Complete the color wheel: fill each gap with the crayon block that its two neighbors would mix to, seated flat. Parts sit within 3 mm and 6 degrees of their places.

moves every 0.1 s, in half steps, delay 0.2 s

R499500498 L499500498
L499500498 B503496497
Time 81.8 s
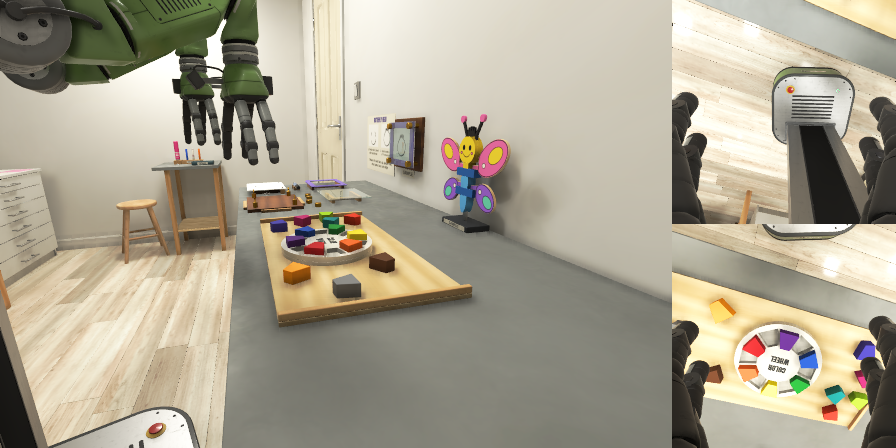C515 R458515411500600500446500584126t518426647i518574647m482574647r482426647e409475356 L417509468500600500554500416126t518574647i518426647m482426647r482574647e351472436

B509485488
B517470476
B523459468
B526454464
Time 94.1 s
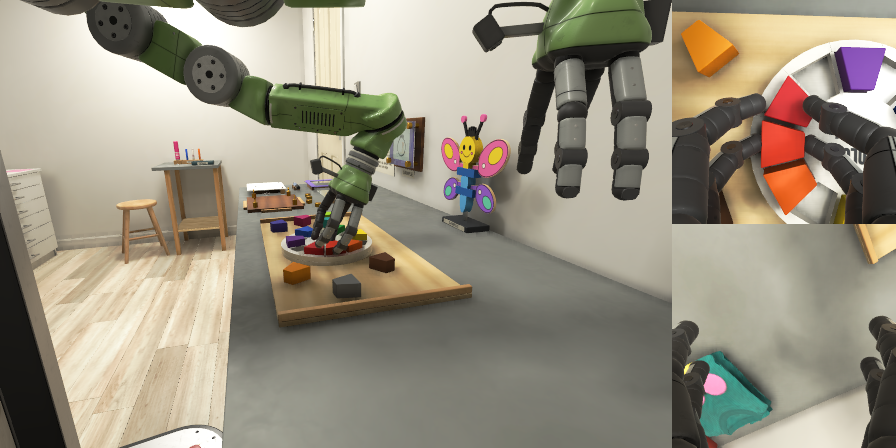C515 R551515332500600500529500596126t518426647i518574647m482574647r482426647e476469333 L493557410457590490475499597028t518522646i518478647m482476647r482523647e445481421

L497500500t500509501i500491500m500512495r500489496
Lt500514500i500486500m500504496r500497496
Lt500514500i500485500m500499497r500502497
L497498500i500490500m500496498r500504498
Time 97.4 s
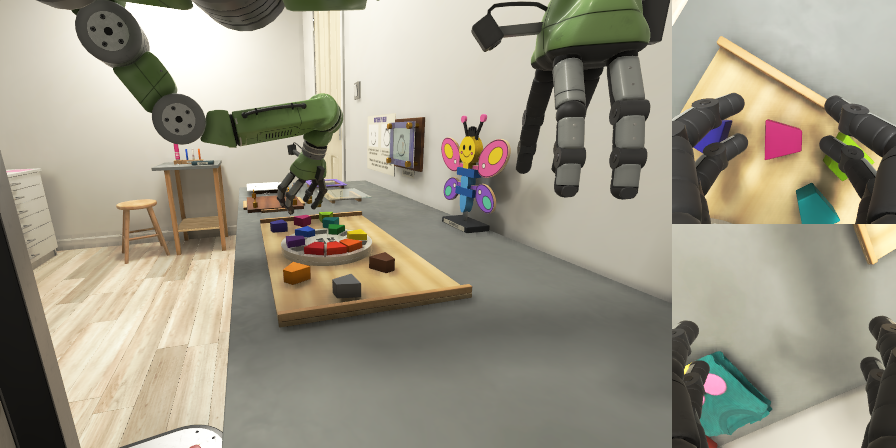C515 R551515332500600500529500596126t518426647i518574647m482574647r482426647e476470333 L473553480470590532572500569061t518539646i518461647m482462646r482539646e419499435

L499532498t500488500i500512500m500512500r500488500
L499524498t500488500i500512500m500512500r500488500
L497512500500500500500t500493500i500507500m500507500r500492500
Lt500496499i500507498m500506499r500494499
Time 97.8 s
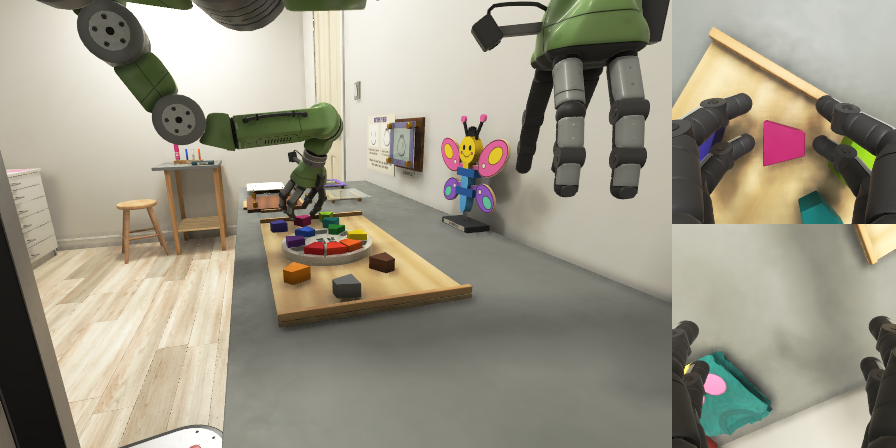C515 R551515332500600500529500596126t518426647i518574647m482574647r482426647e476470333 L473558480470590532573500569044t518530646i518469647m482470647r482531646e419499435

Lt500491497i500514496m500513496r500487496
Lt500487496i500520494m500520494r500480494
Lt500488497i500517495m500520494r500481494
Lm500519494
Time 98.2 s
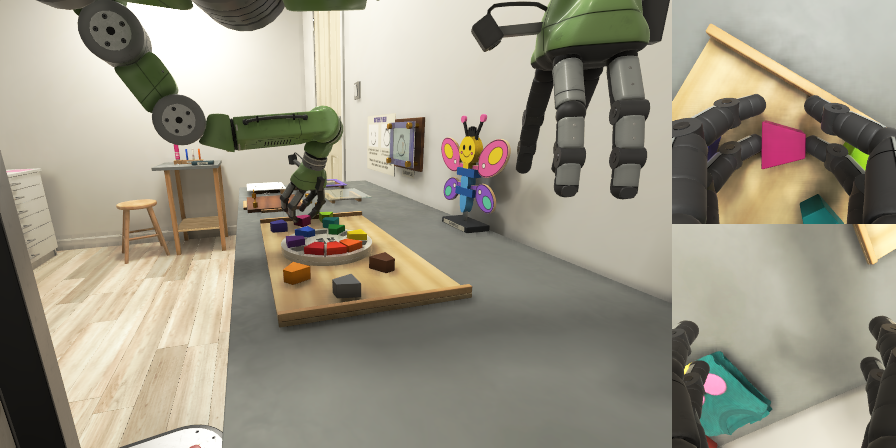C515 R551515332500600500529500596126t518426647i518574647m482574647r482426647e476470333 L473559480470590532573500569023t518520645i518481644m482476646r482525646e419499435

L497496500t500509504i500487505m500502501r500498501
L499474498
L499450488t500509503r500497501
L502440452497500502500m500504500r500495500
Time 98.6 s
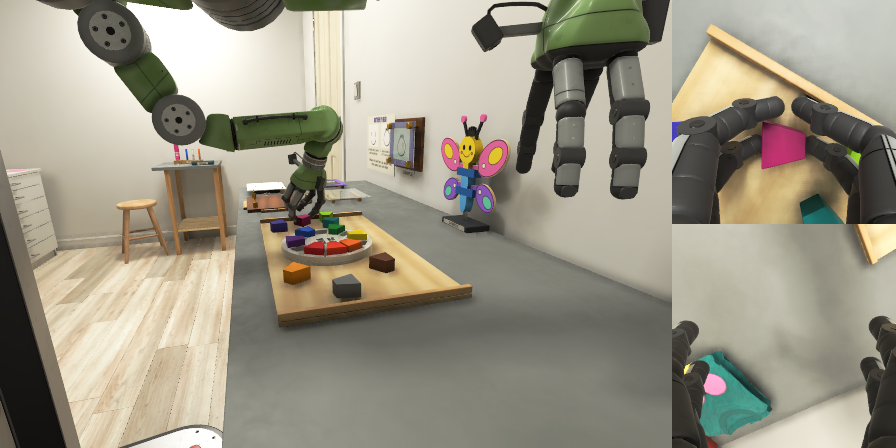C515 R551515332500600500529500596126t518426647i518574647m482574647r482426647e476470333 L473559480469590532572500569012t518516645i518488644m482476647r482525647e419499435

L504446410495498506500
L507466378493498508500m500505499r500494499
L510486364493500508500m500506499
L509498357493500508500m500506498r500494498
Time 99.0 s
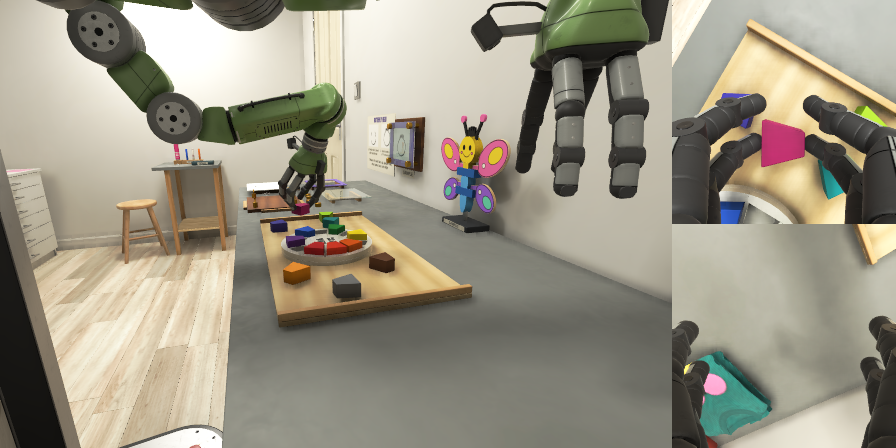C515 R551515332500600500529500596126t518426647i518574647m482574647r482426647e476470333 L473548467468590530572503569027t518522646i518478647m482475648r482525648e418498432

L511500356493498508500m500507498r500493498
L508502358492498506500
L506504366492498506500m500508497r500492498
L504510393492498506500
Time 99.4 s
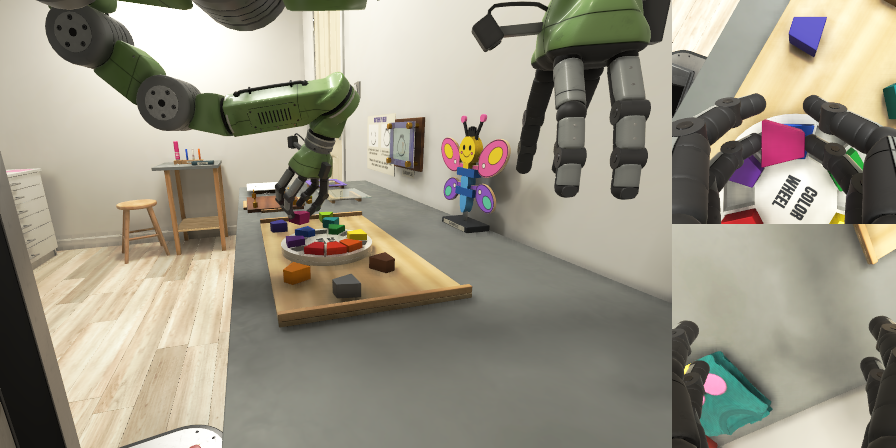C515 R551515332500600500529500596126t518426647i518574647m482574647r482426647e476470333 L476547438464589527572509569028t518522646i518478647m482475648r482524647e421492424

L501512427m500509497
L500510463r500491497
hold
Lm500510497r500490497
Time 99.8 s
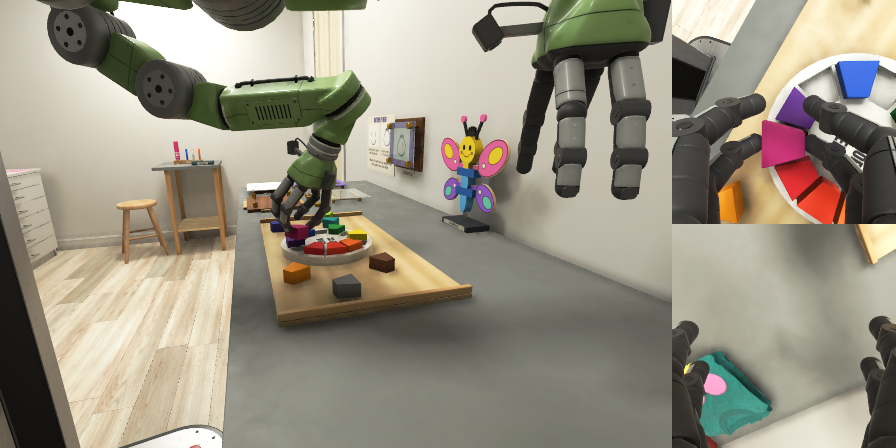C515 R551515332500600500529500596126t518426647i518574647m482574647r482426647e476470333 L477549418461589524571513569028t518522646i518478647m482476647r482524647e425487417

L497498502498500501500
Lm500511497r500490497e507454500
Lr500489497
L497502500
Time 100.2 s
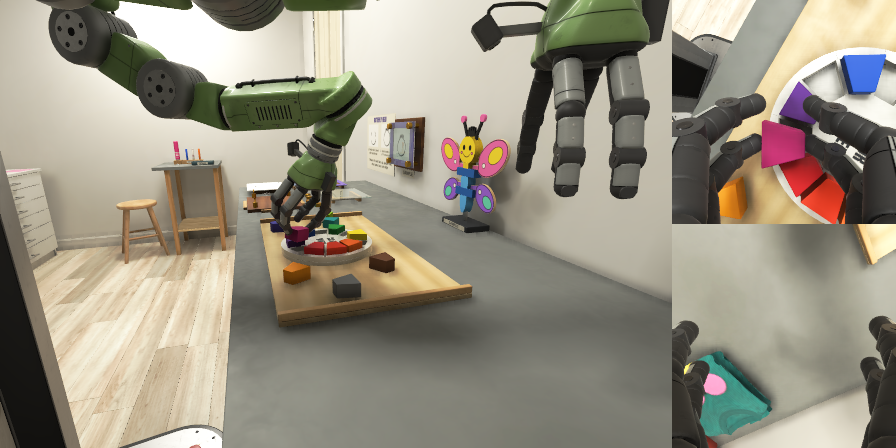C515 R551515332500600500529500596126t518426647i518574647m482574647r482426647e476470333 L477549417460589523571514569028t518522646i518478647m482476647r482524647e426487417

L497514502m500512497
L498528504500500497500r500488496
L501528504e503510500
L501520504m500513497r500487496e506500501
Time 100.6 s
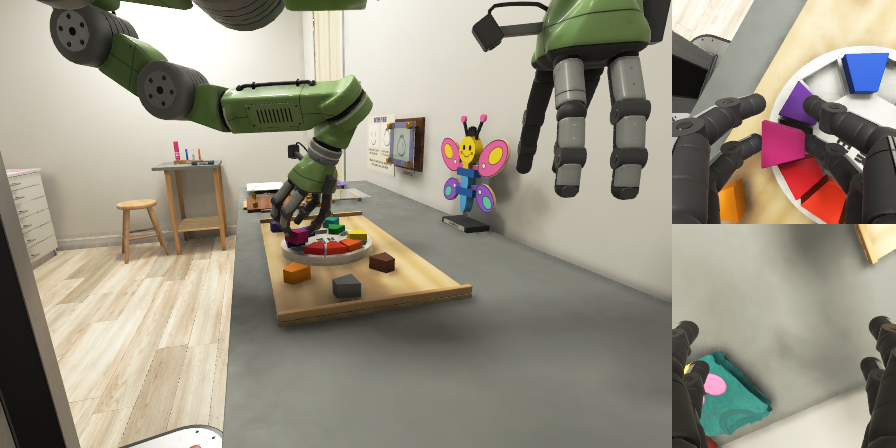C515 R551515332500600500529500596126t518426647i518574647m482574647r482426647e476470333 L477551418460589523571514569028t518522646i518478647m482476647r482524647e426487417

L506508508e508496501
L507504510m500514496e511496502
L506500508r500487496e508496501
L500500503502500496500m500515496e500500500
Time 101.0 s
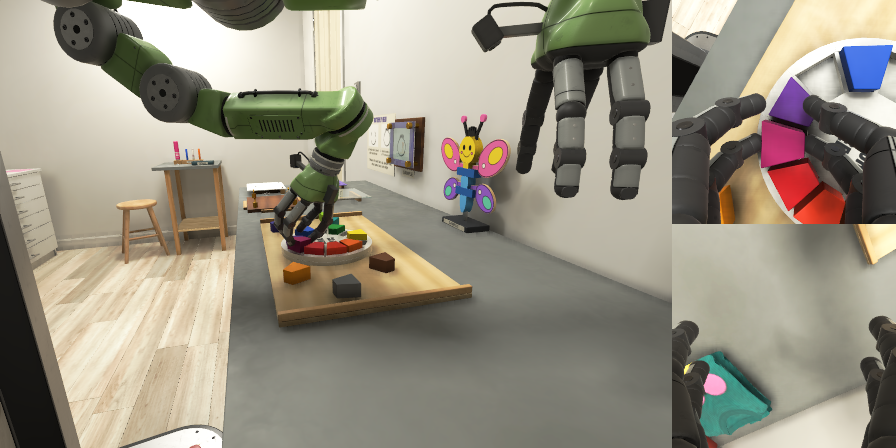C515 R551515332500600500529500596126t518426647i518574647m482574647r482426647e476469333 L478555419461589523571513569028t518522646i518478647m482476647r482524647e427489417

L493504498511500487500r500486496
L490508493519500481500
L491508494515500484500m500516495
Lm500517495r500486496
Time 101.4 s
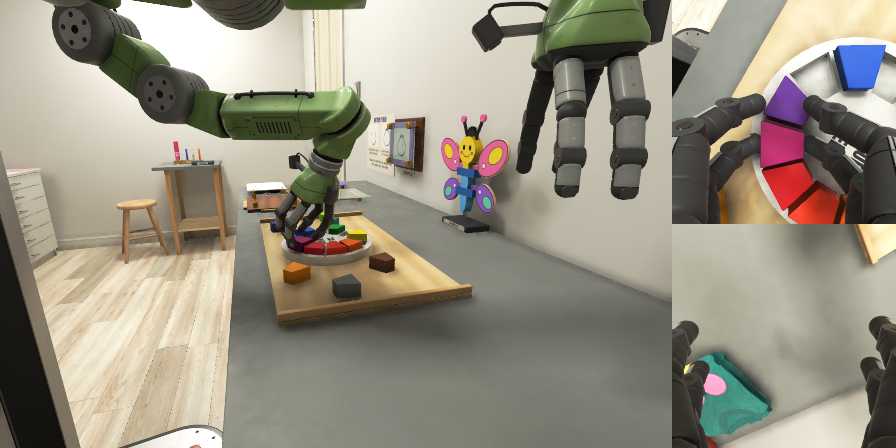C515 R551515332500600500529500596126t518426647i518574647m482574647r482426647e476469333 L478556419466590527572506570028t518522646i518478647m482475647r482523647e426489417

hold
Lm500517495r500485496
hold
Lm500518494r500484495
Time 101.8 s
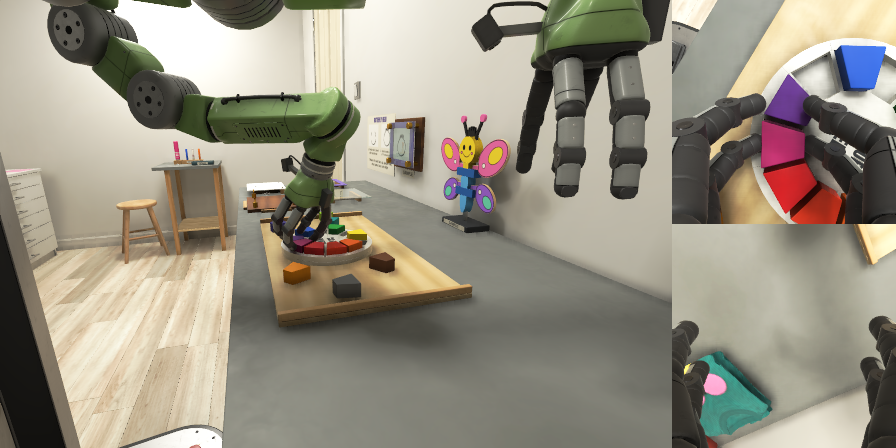C515 R551515332500600500529500596126t518426647i518574647m482574647r482426647e476469333 L478557418470590532572499570028t518522646i518478647m482476647r482524647e422491416

Lt500506500i500495500m500512495r500490496
L496500501t500511500i500489500m500506496r500497497
Lt500516500i500484499m500498497r500504497
L497498500i500487500m500494498r500507498
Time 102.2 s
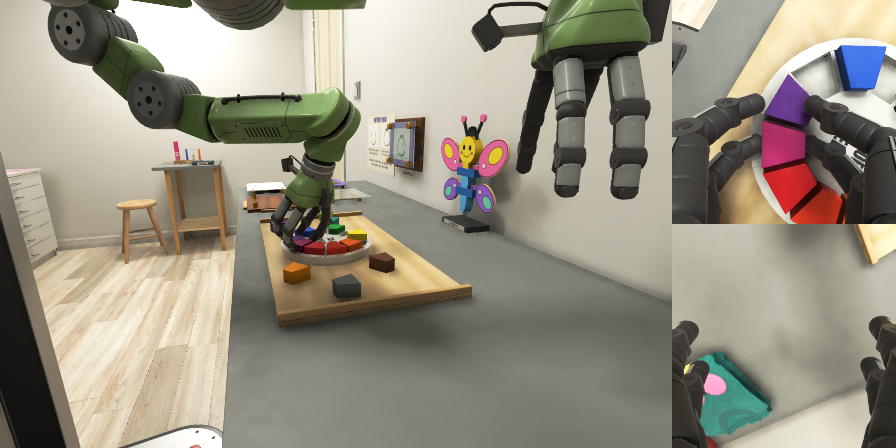C515 R551515332500600500529500596126t518426647i518574647m482574647r482426647e476469333 L478557418470590532572499570032t518524646i518476647m482476646r482524647e422491416

Lm500491500r500508499
Lm500489501r500509501
Lm500490502r500508502
L497490502m500493502r500506502
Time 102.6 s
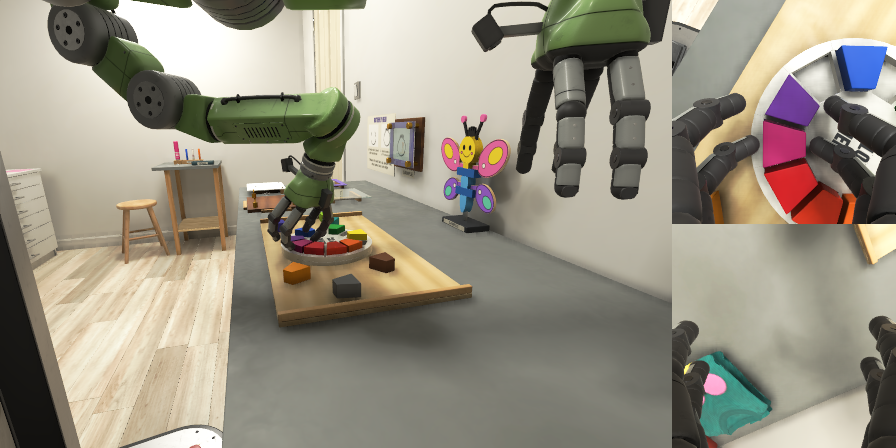C515 R551515332500600500529500596126t518426647i518574647m482574647r482426647e476469333 L478557418470590532572499570060t518538646i518462647m482470645r482531645e422491416

L495472504m500496501
L488460521500504500500
L475460558500510500500m500499500r500501500
L463470589500516500500
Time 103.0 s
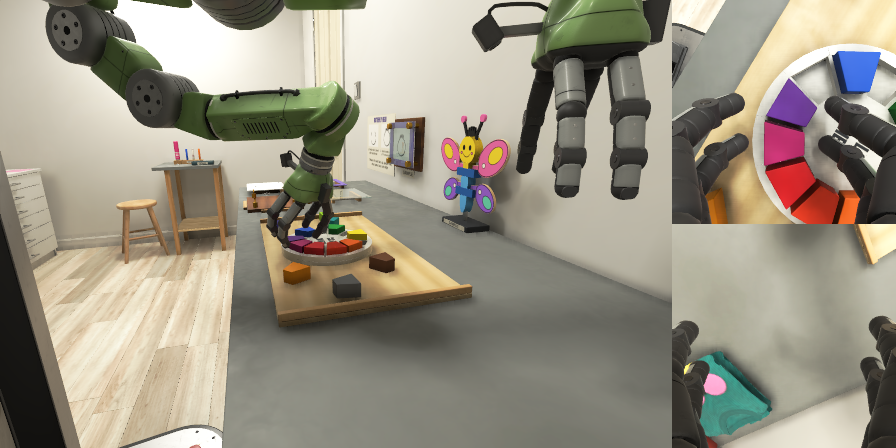C515 R551515332500600500529500596126t518426647i518574647m482574647r482426647e476469333 L477553419471590532572499569061t518538646i518462647m482462646r482538647e421491416

L455484607501518502500
L451496613501518502500
L451500615501518502500
L452504614501520502500
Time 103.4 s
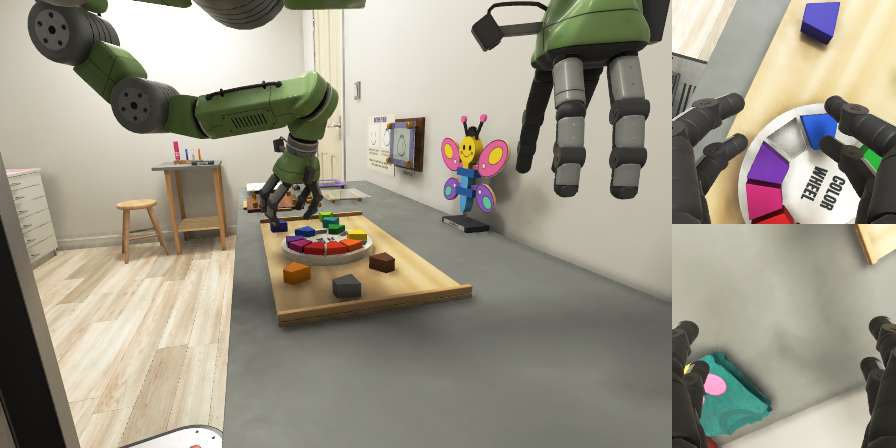C515 R551515332500600500529500596126t518426647i518574647m482574647r482426647e476469333 L470548438474590534579500561061t518539646i518462647m482462646r482539647e411493421

L455508607503520500500
L462516590503516500500
L473522564503512500500
L484522536502508499500
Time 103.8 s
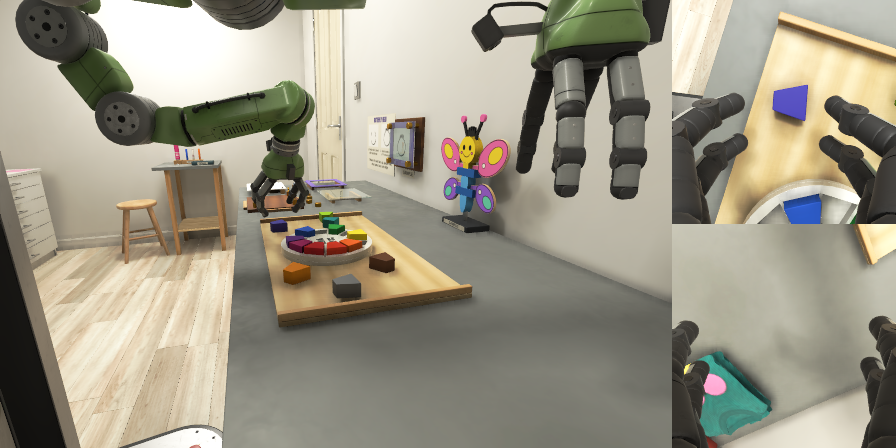C515 R551515332500600500529500596126t518426647i518574647m482574647r482426647e476469333 L461550461478590537587500550061t518539646i518462647m482462646r482539647e399498425

L493512515502504499500
hold
hold
L499500498
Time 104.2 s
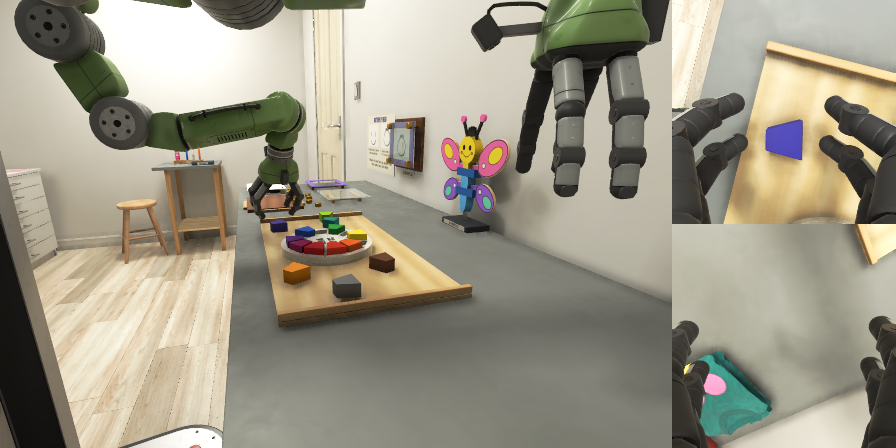C515 R551515332500600500529500596126t518426647i518574647m482574647r482426647e476469333 L459553467480590539589500546061t518539646i518462647m482462646r482539647e396500426

hold
hold
L498502501
hold
L499500498
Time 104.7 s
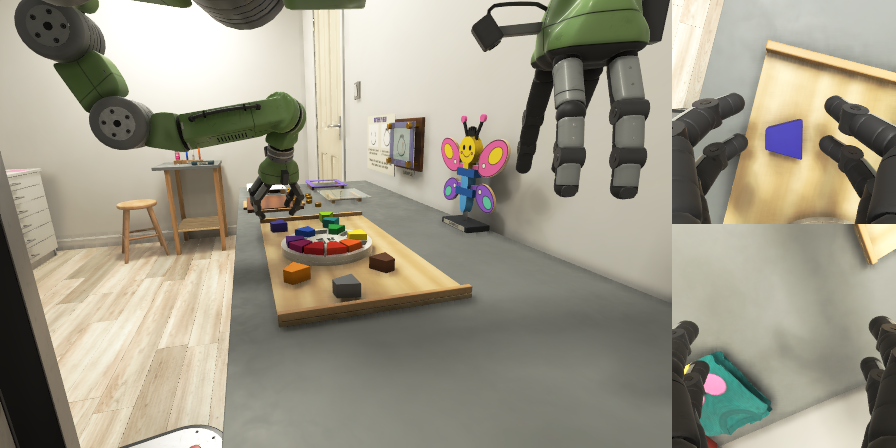C515 R551515332500600500529500596126t518426647i518574647m482574647r482426647e476469333 L459553467480590539589500546061t518539646i518462647m482462646r482539647e396500426

hold
hold
L498514501t500498500i500502500m500502500r500498500
L497528502t500492500i500508500m500508500r500492500
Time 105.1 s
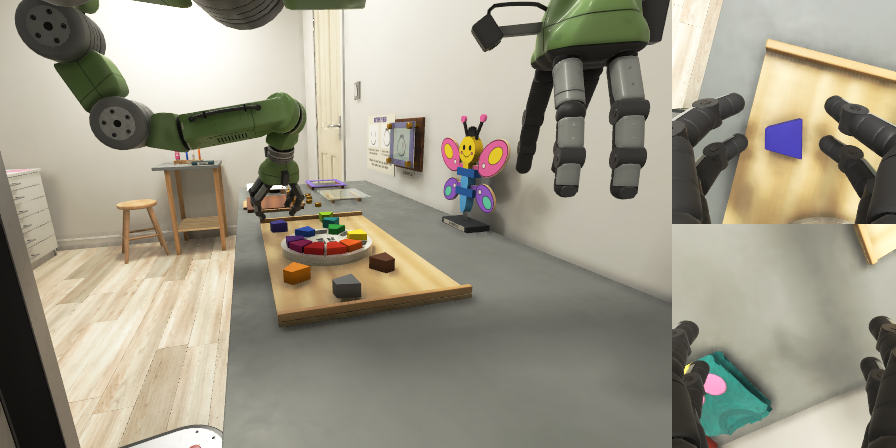C515 R551515332500600500529500596126t518426647i518574647m482574647r482426647e476469333 L459553467480590539589500546061t518539646i518462647m482462646r482539647e396500426

L496530501t500488500i500512500m500512500r500488500
L497522500t500488500i500512500m500512500r500488500
L499512498t500493500
L497502500500500500500t500496499i500507498m500506498r500493498
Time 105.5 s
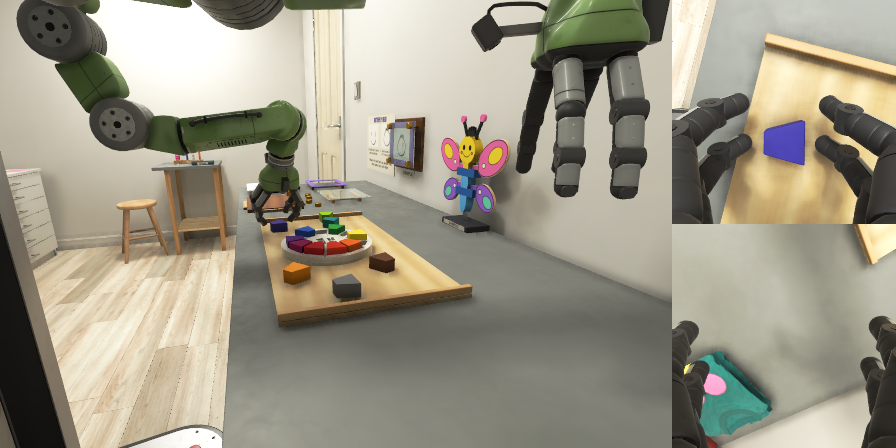C515 R551515332500600500529500596126t518426647i518574647m482574647r482426647e476469333 L458558467480590539589500546049t518532646i518467647m482467647r482533647e396501426

Lt500499500i500502500m500502500r500498500
L498498501t500499500i500503500m500503500r500497500
Lt500494499i500509498m500510498r500490498
Lt500488496i500517494m500518494r500482494
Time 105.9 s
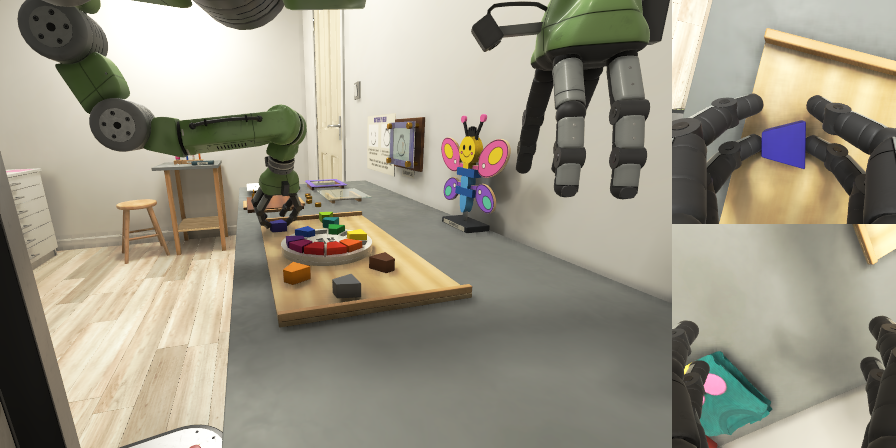C515 R551515332500600500529500596126t518426647i518574647m482574647r482426647e476469333 L458559467480590539589500546032t518524646i518477646m482475646r482525646e396501426

L497496500t500487496i500518493m500520493r500480493
L499478498t500492497i500511495
L499458496500496500500t500508504i500488505m500502501r500498501
L502452489500472497500t500510504
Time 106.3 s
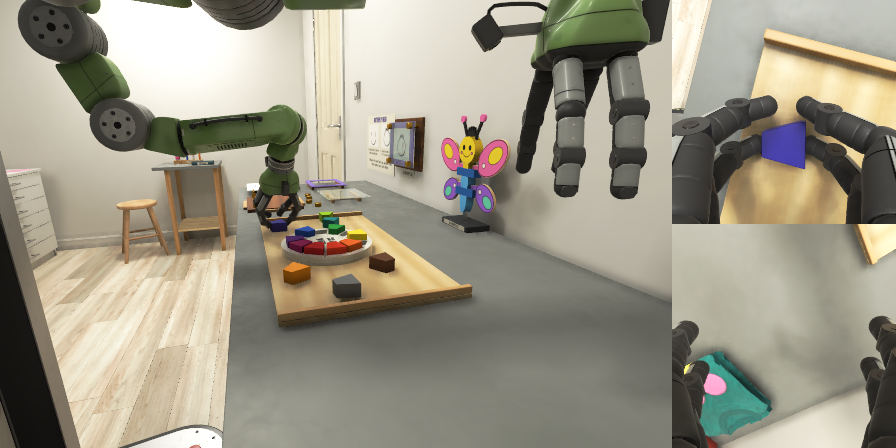C515 R551515332500600500529500596126t518426647i518574647m482574647r482426647e476469333 L458559467480590539589500546008t518514643i518490642m482476646r482524646e396501426

L503458480500444497500m500503501r500497501
L506470471502428499500
L511478465503422498500m500505499r500495499
L512486459504420499500r500494498
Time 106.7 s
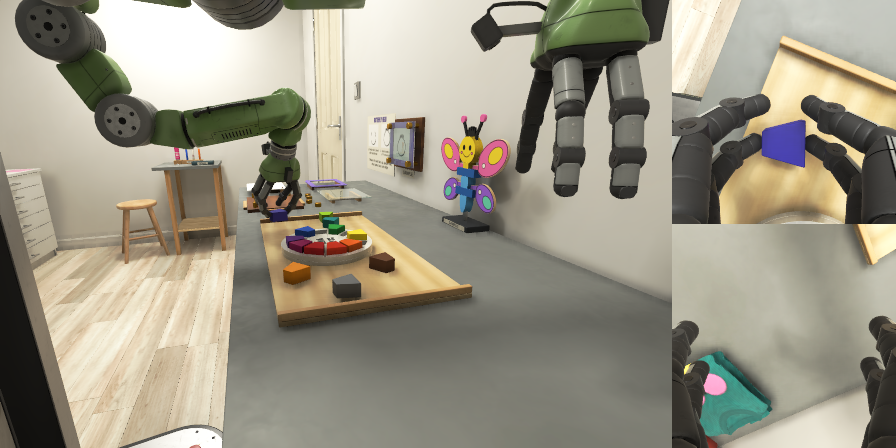C515 R551515332500600500529500596126t518426647i518574647m482574647r482426647e476469333 L459551465474590535578498562025t518521646i518480646m482475648r482525648e400499427

L514490455504418499500m500506498
L514494455504418499500r500493498
L514496455503418498500m500507498
L514498455504418499500m500507498r500493498
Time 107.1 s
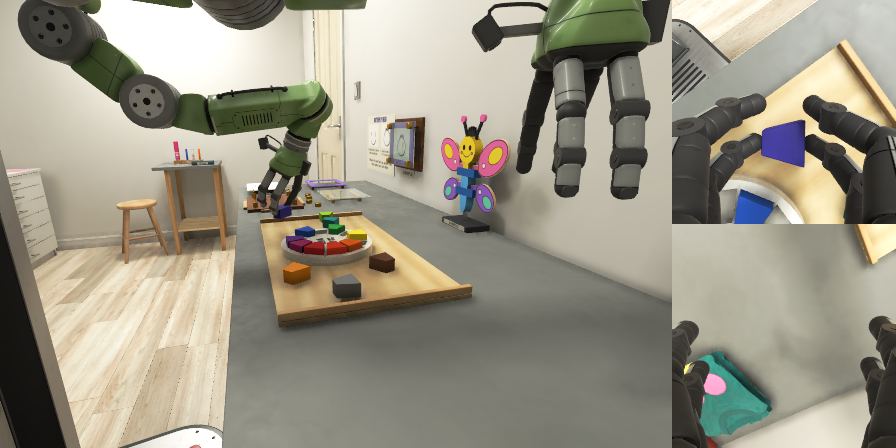C515 R551515332500600500529500596126t518426647i518574647m482574647r482426647e476469333 L461548456459590518533495594027t518522646i518478647m482475648r482524647e411489429

L517500455504420499500m500508498r500492498
L520500456503420500500
L520500456504420502500m500509497r500492497
L521500457504418502500r500491497
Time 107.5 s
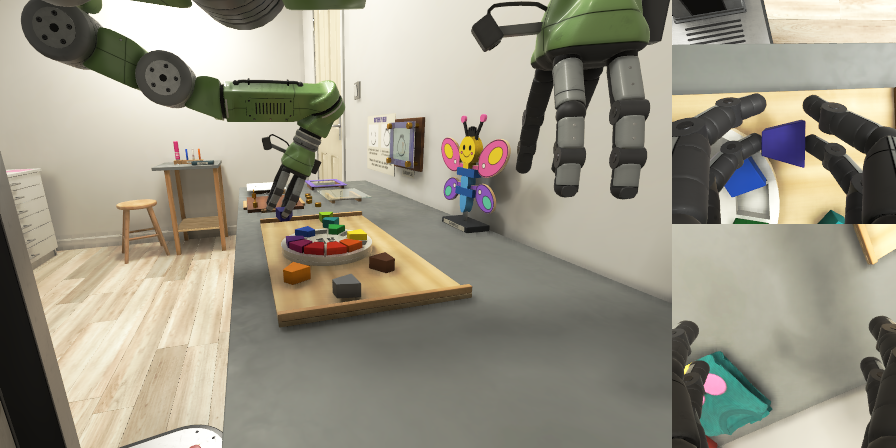C515 R551515332500600500529500596126t518426647i518574647m482574647r482426647e476469333 L465547445456590496475492597027t518522646i518478647m482475647r482524647e418480431

L522500459504420502500m500510497
L520502460501422502500r500490497
L518506464500428503500m500510497
L514508475500442503500m500511497r500489497
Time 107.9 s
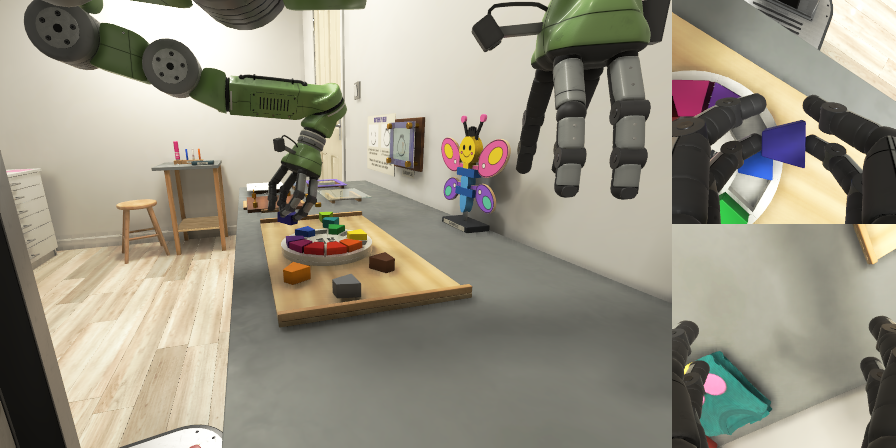C515 R551515332500600500529500596126t518426647i518574647m482574647r482426647e476469333 L470547436463589475426488567027t518522646i518478647m482476647r482524647e420475432

L508508484501460502500
L502506493500480500500
L500502497500494500500m500512497r500488497
Le504482502
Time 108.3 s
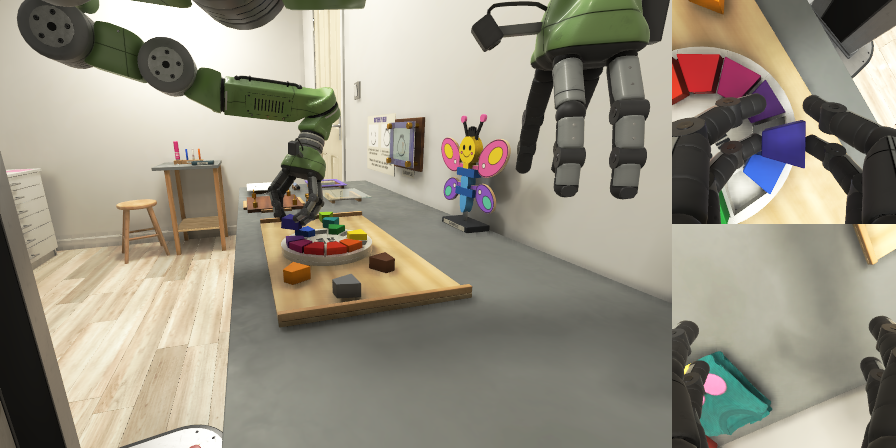C515 R551515332500600500529500596126t518426647i518574647m482574647r482426647e476469333 L474549429474589462406486530027t518522646i518478647m482476647r482524647e417475433

Le506486501
Lm500513496r500487496
hold
Lm500514496r500486496
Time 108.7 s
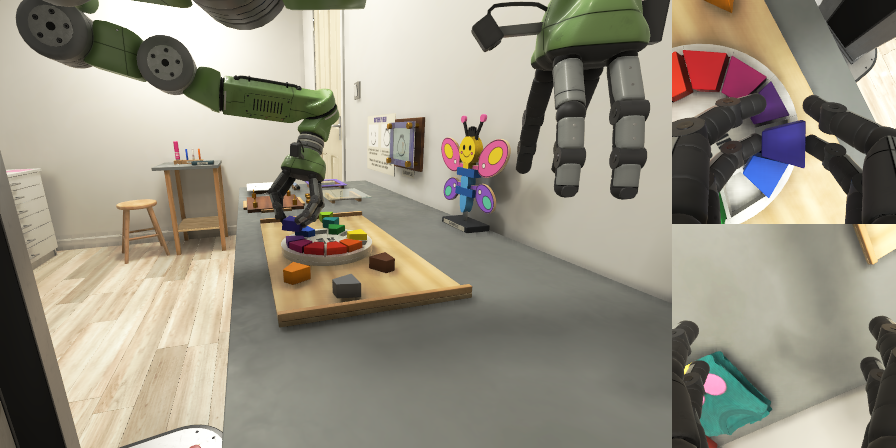C515 R551515332500600500529500596126t518426647i518574647m482574647r482426647e476469333 L474549429475589461405486527027t518522646i518478647m482476647r482524647e418474433

hold
L497496502
Lm500515496r500485496
hold
hold
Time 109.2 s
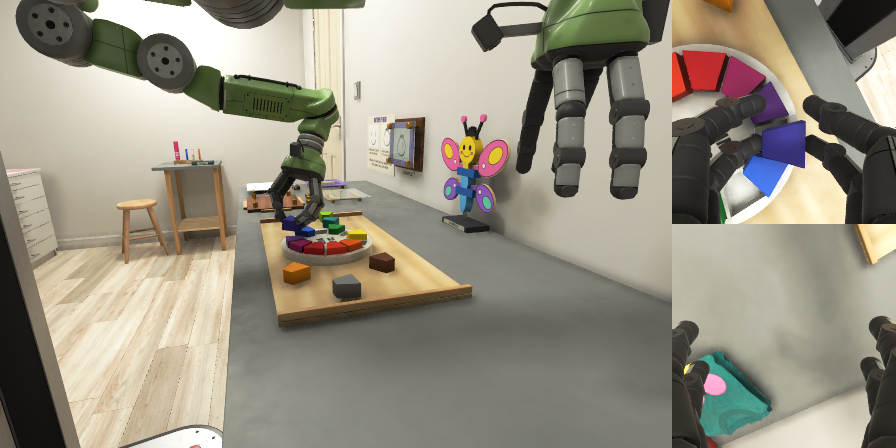C515 R551515332500600500529500596126t518426647i518574647m482574647r482426647e476469333 L474549429475589461405486528027t518522646i518478647m482476647r482524647e418473433

L499516498r500484496
L500532497499498498500m500516495
L500530497r500484495
L504518499m500517495
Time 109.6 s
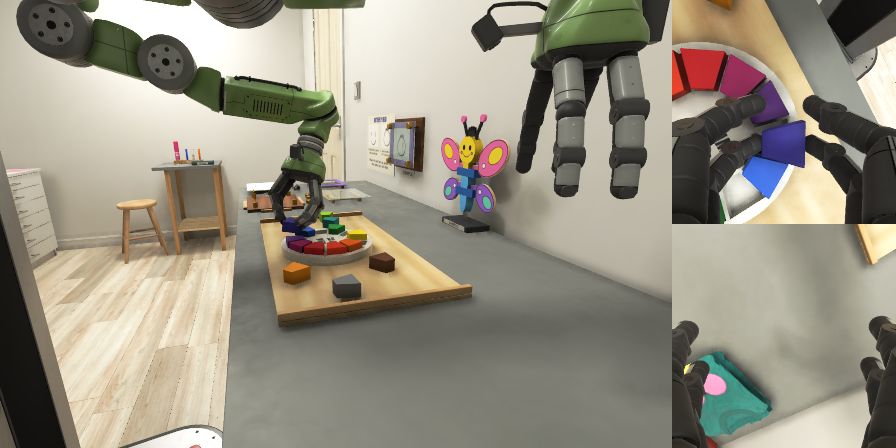C515 R551515332500600500529500596126t518426647i518574647m482574647r482426647e476469333 L474552429475589461405486527027t518522646i518478647m482476647r482524647e418474433

L509508499r500483495
L512502496
Lm500518494r500483494
L499500498499500496500
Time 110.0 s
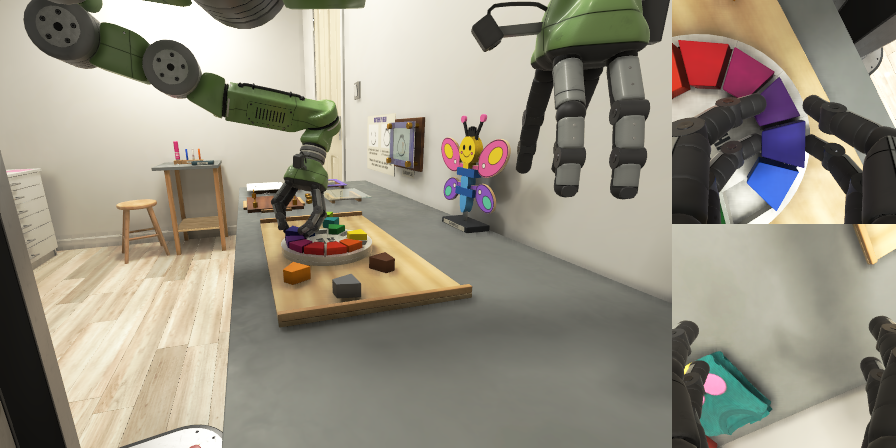C515 R551515332500600500529500596126t518426647i518574647m482574647r482426647e476469333 L476555428476589461405486527027t518522646i518478647m482476647r482524647e419476433

L493506500495500484500m500518494r500482494
L487510502493500473500
L488506501495500479500r500480493
Lm500518494
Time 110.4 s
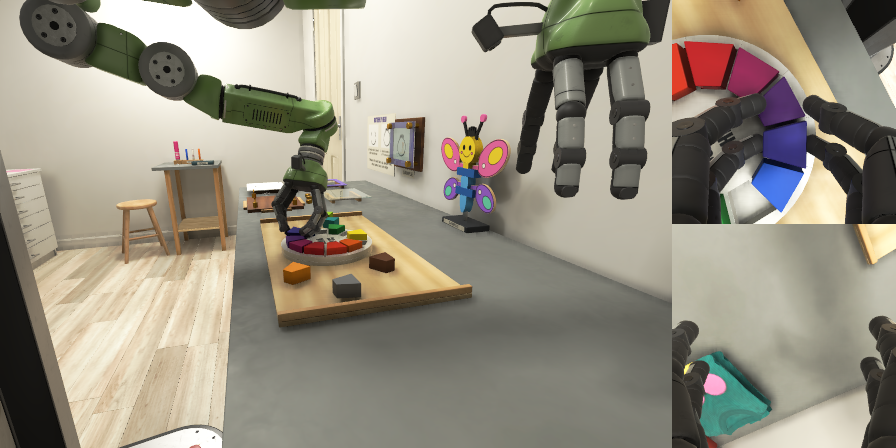C515 R551515332500600500529500596126t518426647i518574647m482574647r482426647e476469333 L476556428482589459404494527027t518522646i518478647m482477647r482525647e418477433

hold
Lr500480493
hold
Lm500519494r500479493
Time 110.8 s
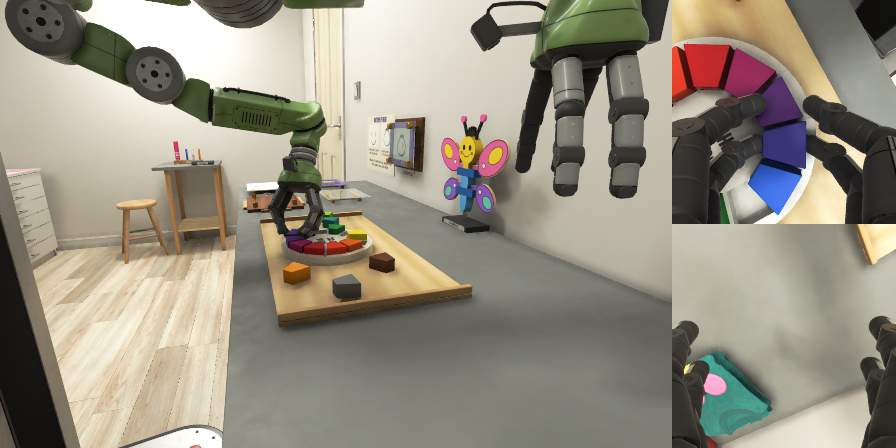C515 R551515332500600500529500596126t518426647i518574647m482574647r482426647e476469333 L475557428488590458404500527027t518522646i518478647m482477647r482524647e412479432

L497500500t500501500i500499500m500518494
Lt500507500i500493500m500512495r500485494
L496500501t500512500i500488500m500505496r500492495
Lt500516500i500484500m500498497r500499497
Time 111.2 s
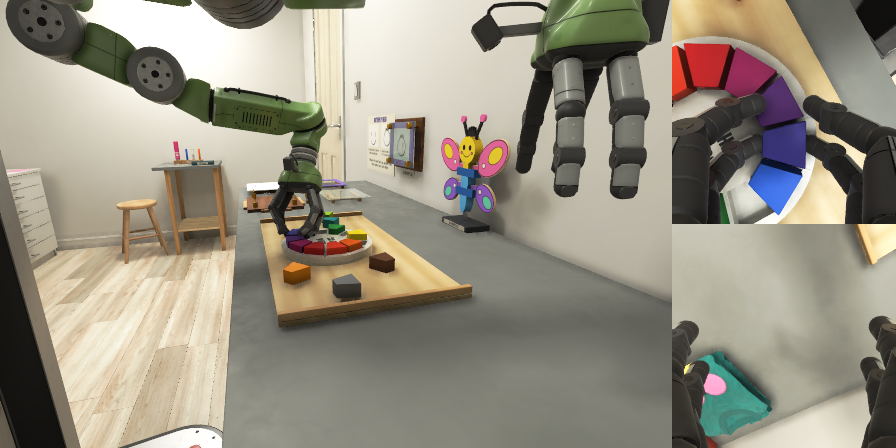C515 R551515332500600500529500596126t518426647i518574647m482574647r482426647e476469333 L475557428488590458404500527028t518522646i518478647m482477647r482524647e412479432

Lm500496498r500503498
Lm500494499r500506499
Lm500493500r500508500
Lm500491502r500511502
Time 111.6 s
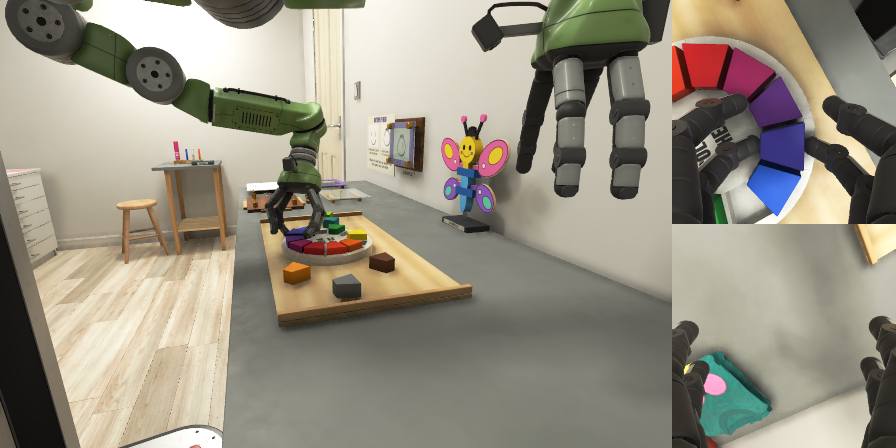C515 R551515332500600500529500596126t518426647i518574647m482574647r482426647e476469333 L475557428488590457404500527059t518538646i518463647m482473644r482525644e412479432

L500486503m500492502r500510502
L499466506m500494502
L511456532r500504501
L528462569500502500500
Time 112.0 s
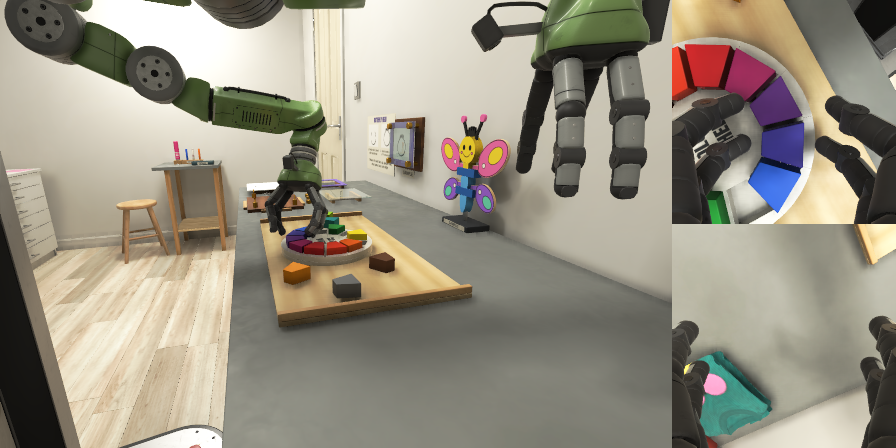C515 R551515332500600500529500596126t518426647i518574647m482574647r482426647e476469333 L475555429488590458404500527062t518539646i518461647m482464646r482536646e412478432

L545474599500506500500m500499500
L550490612500506500500
L551500617500506500500
L547508612
